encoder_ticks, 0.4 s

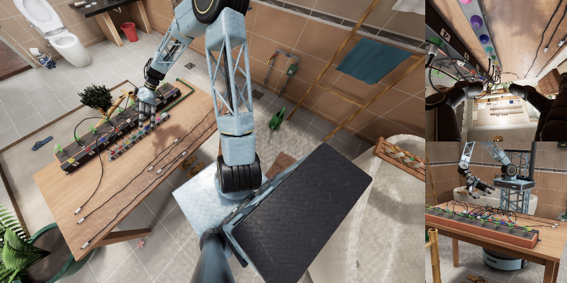R joints 31 41 39 108 -151 -45 -15, 682 171 185, -5 69 -72, -99 6 13, 48, tips 0 -37 158, 30 124 157, 0 35 160, -30 125 157. Torso joints 496. Base. Camera -8 163 830, 39 -30 -87, -61 -79 0
2400,2515,2486,3273,329,1540,1881,48,0,-37,158,30,124,157,0,35,160,-30,125,157,496,0,0,2048

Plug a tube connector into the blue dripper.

2239,2469,2464,3295,271,1557,2000,48,0,-37,158,30,125,157,0,35,160,-30,125,157,496,0,0,2048
